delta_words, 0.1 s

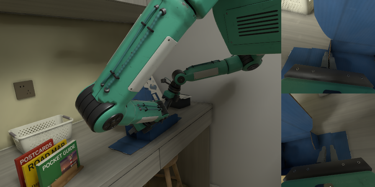R 114 344 1061, -40 90 16, 60 12 79, 14. L -73 379 865, -60 62 51, 64 0 77, 2. Base. Camera 412, -2 22 98, 100 8 0

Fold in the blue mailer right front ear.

R right 16 up 14 near 22 tipnear 4 ccw 1 tipright 7 open 1 L down 6 near 2 tipaway 0 close 2 B500500500
